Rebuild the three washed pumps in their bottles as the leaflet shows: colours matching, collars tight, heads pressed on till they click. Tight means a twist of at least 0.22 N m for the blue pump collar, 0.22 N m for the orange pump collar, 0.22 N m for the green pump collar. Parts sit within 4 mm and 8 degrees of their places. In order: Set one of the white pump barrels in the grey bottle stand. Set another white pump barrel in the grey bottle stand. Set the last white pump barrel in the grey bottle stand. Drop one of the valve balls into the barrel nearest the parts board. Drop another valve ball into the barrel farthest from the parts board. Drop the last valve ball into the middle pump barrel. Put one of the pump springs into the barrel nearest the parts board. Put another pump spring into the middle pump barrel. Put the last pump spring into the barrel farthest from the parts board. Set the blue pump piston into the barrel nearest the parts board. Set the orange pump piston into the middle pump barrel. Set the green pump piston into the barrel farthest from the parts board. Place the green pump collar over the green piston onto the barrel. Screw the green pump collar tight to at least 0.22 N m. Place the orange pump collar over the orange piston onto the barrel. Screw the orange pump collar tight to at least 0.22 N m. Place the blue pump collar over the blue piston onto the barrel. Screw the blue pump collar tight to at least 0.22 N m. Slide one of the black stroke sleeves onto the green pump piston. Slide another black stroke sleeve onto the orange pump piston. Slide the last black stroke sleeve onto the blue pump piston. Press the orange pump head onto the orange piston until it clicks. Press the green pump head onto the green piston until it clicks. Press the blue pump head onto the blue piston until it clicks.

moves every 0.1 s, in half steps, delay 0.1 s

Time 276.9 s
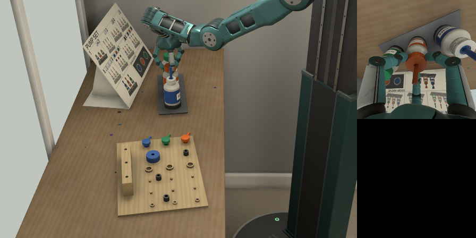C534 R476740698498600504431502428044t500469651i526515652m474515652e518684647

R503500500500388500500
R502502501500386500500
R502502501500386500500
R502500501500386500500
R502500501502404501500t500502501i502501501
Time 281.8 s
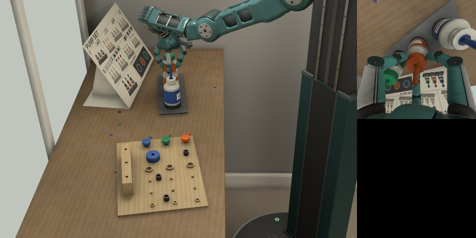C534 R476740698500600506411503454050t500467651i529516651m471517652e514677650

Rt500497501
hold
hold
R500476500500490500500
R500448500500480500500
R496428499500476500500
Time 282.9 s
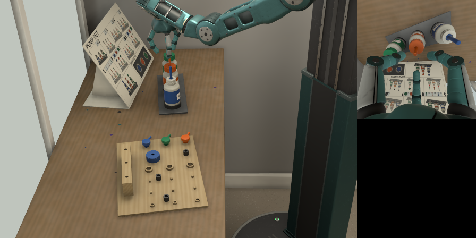C534 R472721698499600505430503428055t500464652i531518652m469518652e514678648

R467500461501464498500
R472506434501464498500
R480516413498470499500
R483522398498474499500
R487528393498478499500
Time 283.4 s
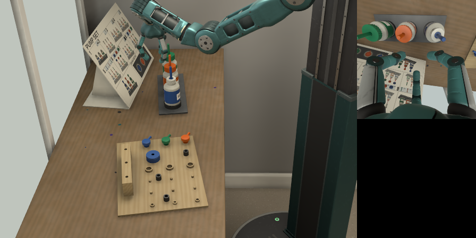C534 R463723682500600505460504409055t500464652i531518652m469518652e514687635

R490528396498480499500
R493528395497482500500
R495530396497482500500
R497530396498484499500
R499530394498484499500
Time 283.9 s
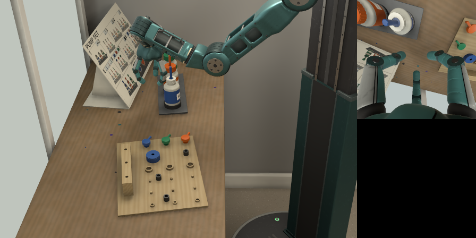C534 R461731653499600504478503403055t500464652i531518652m469518652e519697619

R496532395496484499500
R497532396496484499500
R500532396498484499500
R500532396498484499500
R500532396498484499500
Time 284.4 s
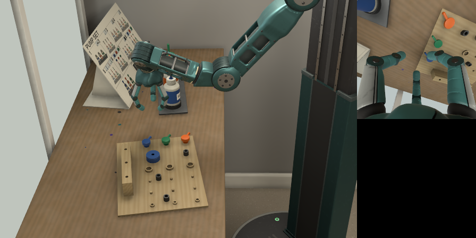C534 R460739624500600502493502400055t500464652i531518652m469518652e523701605

R499532394497484500500
R498536399497486500500
R499542407497488498500
R499538434498490499500
R500532463
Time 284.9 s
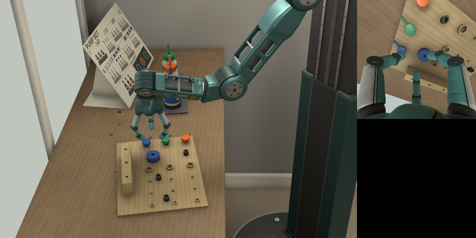C534 R460750596501600501506501400055t500464652i531518652m469518652e524701594

R500522483497498500500
R500512493497498500500
hold
hold
hold
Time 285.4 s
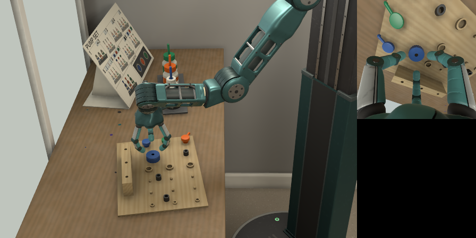C534 R460754593500600500509500400055t500464652i531518652m469518652e525701593

hold
hold
R500516500
R500530500
R500536500
R500534500
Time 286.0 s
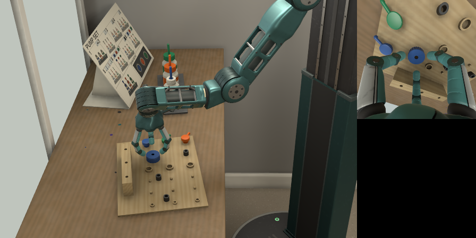C534 R460758593501600500509500400055t500464652i531518652m469518652e525701594

R500528500
R500520500
R500514500
R501510498
hold
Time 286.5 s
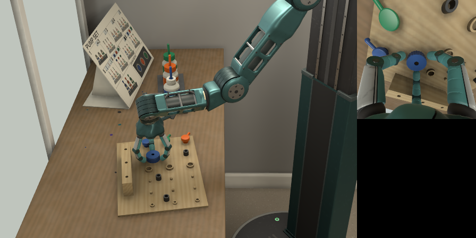C534 R460765593500600500508500400055t500464652i531518652m469518652e525701593

R500502500
Rt500502500i498499500m502499500
Rt500508500i494496500m507496500
Rt500511500i490494500m510494500
Rt500505500i496498500m503498500
Rt500503499i495497498m505497498
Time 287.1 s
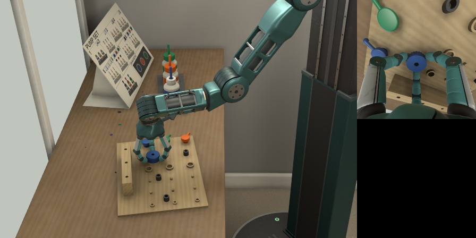C534 R460765593500600500508500400042t500471653i526515653m475515653e525701593

Rt500507497i489494495m511493495
Rt500512495i484491493m517490492
Rm516491493
hold
Rm514492494
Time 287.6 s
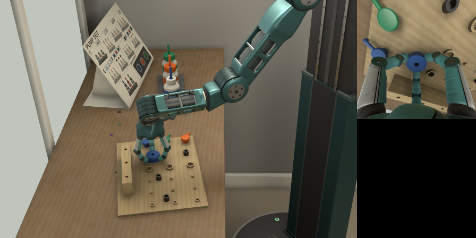C534 R460765593500600500508500400040t500472652i525514652m476514652e525701593

hold
R500496500
R501478506500498500500
R502458517500496500500
R507444540500490500500
R512438564500486500500
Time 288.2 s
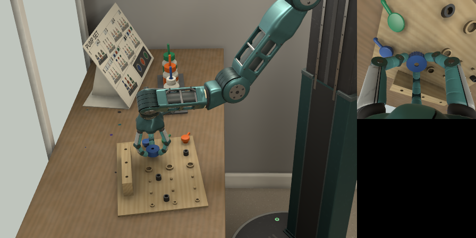C534 R461758595500600500511500401040t500472652i525514652m476514652e526702594

R516440576500482500500
R518444580500480500500
R516446582501482498500
R515446581501482498500
R515446581501480498500
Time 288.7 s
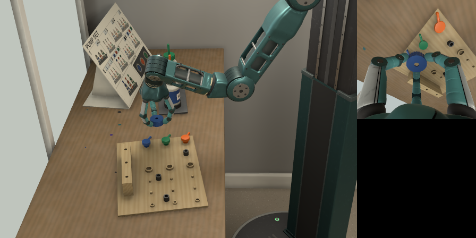C534 R465741619500600500529500404040t500472652i525514652m476514652e532707606

R516446582500480500500
R516446582500480500500
R516448582502480501500
R515446584502482501500
R515446581501482498500
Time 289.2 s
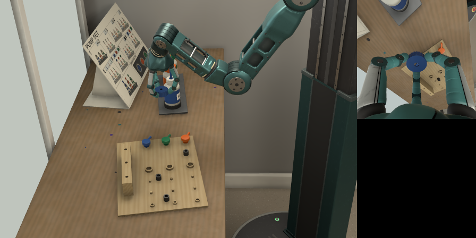C534 R470726642500600500547500412040t500472652i525514652m476514652e531706616

R515446581501480498500
R515448584500480500500
R517452585500480500500
R516458579500482500500
R512480558500488500500
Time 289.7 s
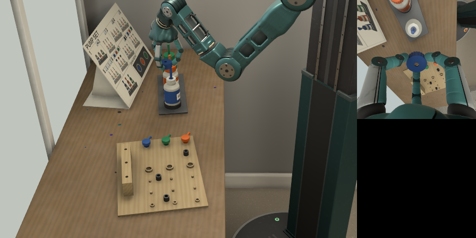C534 R474712665500600500562500422040t500472652i525514652m476514652e528701631

R506502532500492500500
R504510515
R502506507503498500500
R500502503
R500502500500500500500
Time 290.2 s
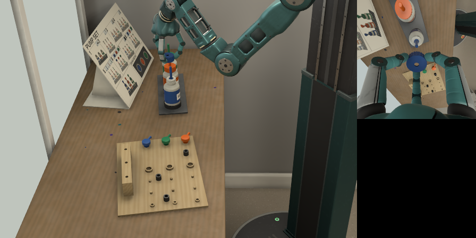C534 R475713670500600501566500424040t500472652i525514652m476514652e529701633

hold
hold
hold
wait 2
R504512508
R507526518
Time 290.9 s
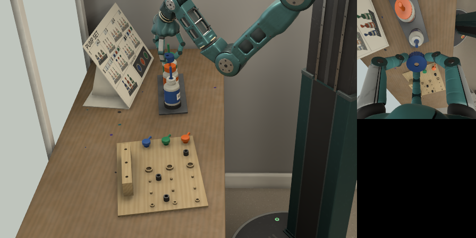C534 R475714670500600500565500424040t500472652i525514652m476514652e530701633

R508538523
R507544520i486490494
R506542512i486490494
R502534504i486490494
R500530500i486490494
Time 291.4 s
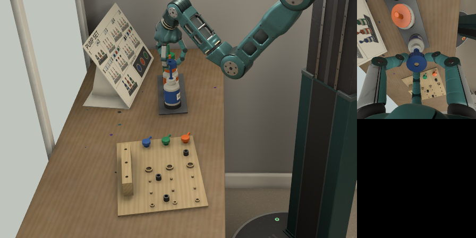C534 R477724675501600500565500424040t500472652i525514652m476514652e535704633

R498526499i486490494
R500516500i486490493
R500506500i486490493
R500500500i486490494
Ri486490494
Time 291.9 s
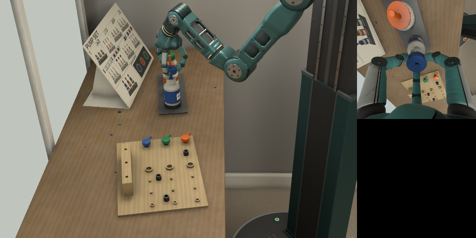C534 R477729675501600500565500424040t500472652i525514651m476514652e536706632

Ri486490494
Ri486490494
R500508500i486490494
R500526500i486490494
R502534501i486490494
R502532501i486490494
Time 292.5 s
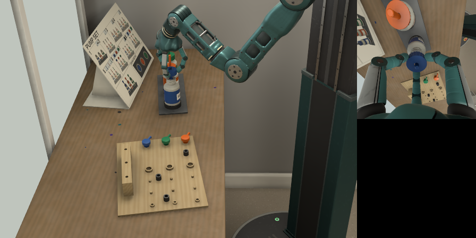C534 R477731675500600500565500424040t500472652i525514652m476514652e537706631

R500524500i486490494
R500516500i486490494
R500508500i486490494
Ri486490494m514491494
Ri486490494m514491494
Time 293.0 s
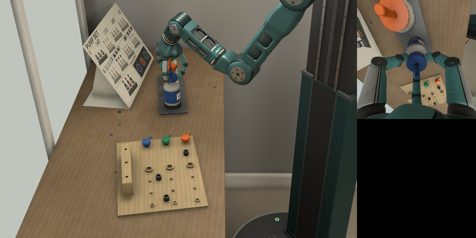C534 R477737675500600500565500424040t500472652i525514652m476514652e539708630

Ri486490494m514491494
Ri486490494m514491494
Rt500505498i493495497m507495497
R500504500500504500500t500499500i499500500m501500500
R500504500500530500500t500501500
R501504498498572499500t500501500m501500500
R500504500498602499500i499499500
R500502500500612500500
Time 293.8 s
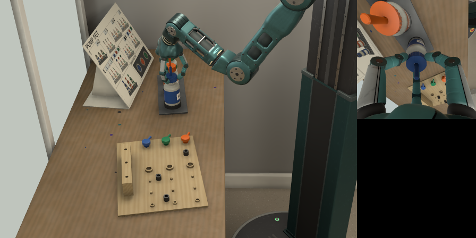C534 R477737675500600500544500410042t500470652i525515652m475514652e537707629

R500502500501612498500t500498500i503501500m498501500
R500500500501612498500
R500498500503566500500t500498499m498501499
R499498502503484500500
R501500498502430501500t500499500m498501500
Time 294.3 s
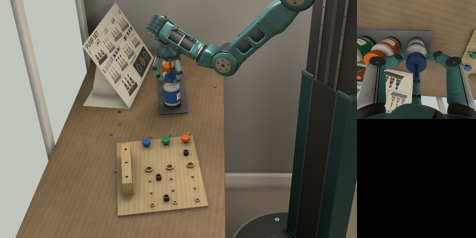C534 R477737675500600501457501410047t500468652i528516652m473516652e527700631

R504500498503412502500
R503500500503410502500t500499501i501500500
R500502500503410502500
R500502500502410504500
R502502501502412504500
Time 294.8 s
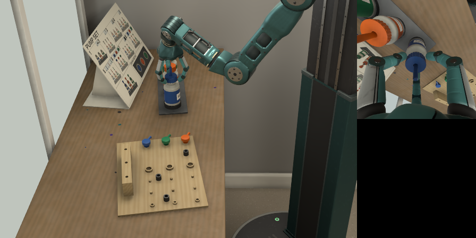C534 R477738674498600502538503407050t500467652i528516652m471517652e539708628

R503500502502432504500t500501500
R502500501500464503500t500509497i489494496m511494496
R501500498500514500500t500502500i499499500m501499500
R500502497498572499500t500506498i493496498m507496498
R500502497498606499500t500516494i483490492m519489492
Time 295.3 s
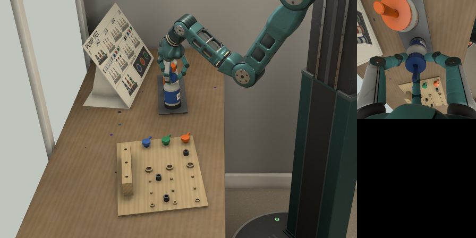C534 R477738675495600502566505425042t500470652i525514651m474515651e542709629

R498500499500616500500t500526488i470483482m530483482
R500500500502616501500t500513495i485492493m515491493
R500498500501616498500t500499501i502501501m498501501
R502498501501564498500t500497501i503502501m497502501
R502498501500472500500
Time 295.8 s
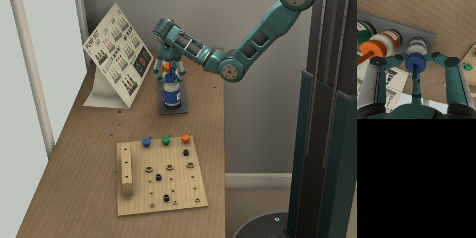C534 R477738674498600505467504406040t500470651i524514651m475514651e529702629

R503500500500408500500
R504500501500386500500
R502500501500384500500i501500500
R499500502499386502500
R499500502500410503500i501500501
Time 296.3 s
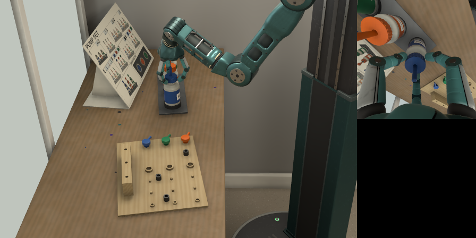C534 R477738674497600502547503412046t500468652i526515651m473516652e541709628

R499498502500454503500t500512496i486492495m514492495
R500500500500512500500t500524490i472484485m528484485
R501500498500572500500t500530485i465480477m535480477
R501498498500606500500t500525488i470483482m531482481
R501498498500616500500t500522491i475485486m526485486
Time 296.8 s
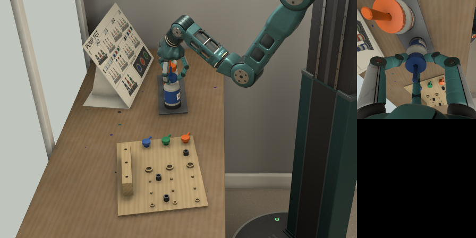C534 R477738674496600502543504410038t500471651i523513650m476514651e539708628

R500498500501618498500t500511496i486492494m514492494
R500498500501616498500t500500501i499500500m501500500
Rt500499500i501500500m499500500
R502498501500472500500t500499500i501501500m499500500
R503500500500406500500
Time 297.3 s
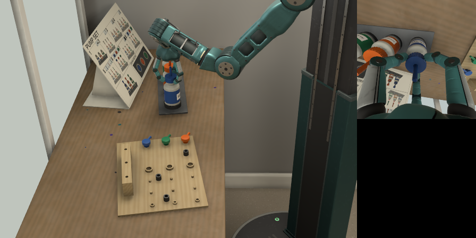C534 R477738674499600505465504406043t500469652i525514651m474515651e530703629

R504500501500388500500
R502500501499386502500
R500500500499384502500t500500499
R499500502500408503500t500503499i496498499m505497499
R499498502500454503500t500515495i483490493m518489492
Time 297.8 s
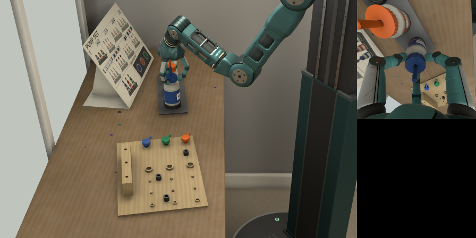C534 R477738675496600501562503422044t500468651i525514651m474515652e542709629

R500500500502512501500t500526489i470483482m531482482
R501500498500570500500t500529486i466480477m535480476
R500500497500604500500t500524489i470483482m531482481
R498500499500616500500t500521491i475486486m527484485
R498498499500618500500t500511496i487492494m514492494
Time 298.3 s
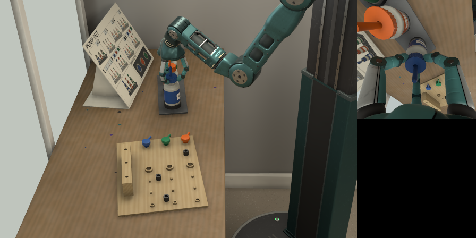C534 R477738674496600503522504403038t500471651i522513650m476514651e536707628

R498498499501618498500t500500501i499500500m501500500
R499498502501564498500t500499500i501500500m499500500
R502498501500470500500t500499500i501501500m499500500
R502500501499406502500t500499499
R503500500500386500500
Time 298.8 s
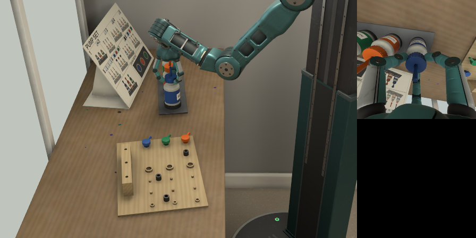C534 R477738674498600504483504402044t500469651i525514651m474515652e533705628

R502500501500384500500i499499499
R502500501500386500500
R499500502500412503500t500503500i496497499m506497498
R499500502500454503500t500517494i479488490m523487489
Rt500530486i465480477m537479476
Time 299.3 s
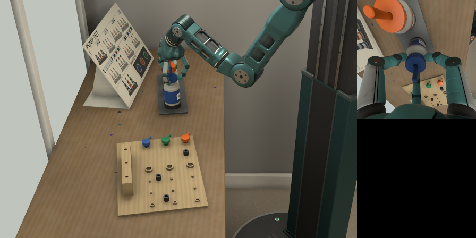C534 R477738675495600501570504428042t500469651i524514651m475514651e543709629

R500500500500498500500t500531483i462478472m538478472
Rt500528486i466480477m534480477
Rt500524489i470482481m530483481
Rt500522491i472484484m528484484
R500500500500526500500t500520492i474485486m526485486
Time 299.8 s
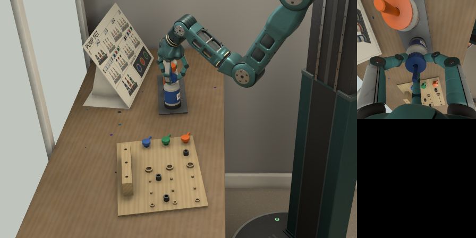C534 R477738674495600501571504430038t500471651i523513650m477513651e543709629

R500500500500572500500t500519493i475485487m525486487
R500500500500604500500t500518492i476486487m524487487
R500500500500616500500t500517493i477487488m523487488
R500500500500618500500t500509497i488493495m512493495
R500500500501616498500t500501500i499500500m501500500
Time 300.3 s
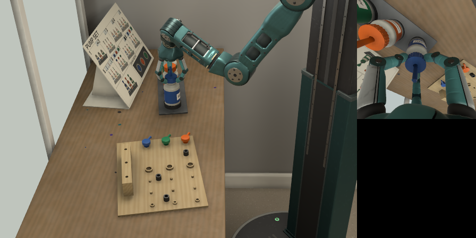C534 R477738674497600504488504401039t500470651i523513650m476514651e533705628

Rt500499500i501500500m499500500
R502500501500472500500t500499500
R502500501500406500500
R503500502500386500500i499500500
R503500502500384500500
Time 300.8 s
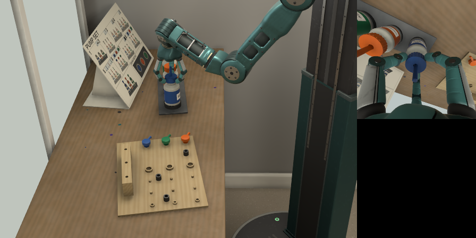C534 R477738674497600503515504401044t500469651i525514651m474515651e536706628

R500500503500384503500
R498500503500408503500t500503499i496497499m506497498
R499498502500452503500t500516494i480489491m521488490
R500498500500510503500t500527488i467481480m534480479
R500500500502570501500t500528487i466480477m535480477
